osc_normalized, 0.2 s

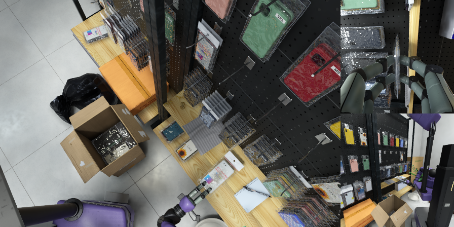R 496 314 545, 67 73 11, 7 8 -99, 4, tips 18 -10 146, 18 10 146, -18 9 146, -18 -11 146. Camera 330 261 1801, -3 29 -95, 99 12 0

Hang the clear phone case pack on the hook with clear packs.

[-0.296, -0.014, 0.040, 0.076, -0.068, -0.005, 1.00, 0.000, 0.000, 0.000, 0.000, 0.000, 0.000, 0.000, 0.000, 0.000, 0.000, 0.000, 0.000]
